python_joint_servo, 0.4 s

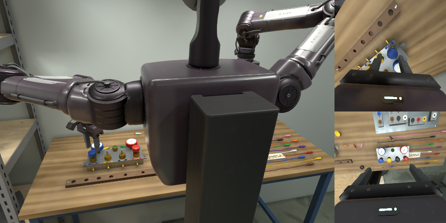R joints -12 133 25 117 -75 40 137, 405 -313 344, 0 0 -100, 0 -100 0, 110. L joints 105 68 -119 108 -73 1 84, 427 338 111, 0 -1 -100, 71 70 0, 48. Torso joints 773. Base. Camera -454 194 673, 89 -19 -42, -20 -98 1
right.servo_j([-0.210, 2.319, 0.438, 2.044, -1.304, 0.700, 2.393])
right.gripper.move(0.110)
left.servo_j([1.828, 1.182, -2.081, 1.892, -1.277, 0.010, 1.469])
left.gripper.move(0.048)
torso.move(0.773)
base.move(0.000, 0.000, 0.000)

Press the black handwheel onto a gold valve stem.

right.servo_j([-0.215, 2.317, 0.437, 2.045, -1.300, 0.695, 2.395])
left.servo_j([1.831, 1.072, -2.063, 2.092, -1.276, -0.020, 1.604])
left.gripper.move(0.050)
torso.move(0.775)
